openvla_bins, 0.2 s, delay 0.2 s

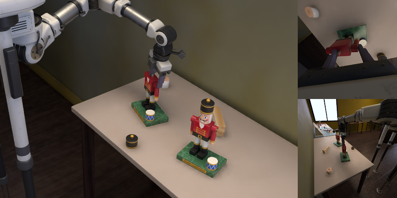R 29 -82 1720, -15 69 71, 41 70 -59, 64. Base. Camera 1080, 6 -83 -56

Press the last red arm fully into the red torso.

127 128 128 128 129 127 135 128 128 128
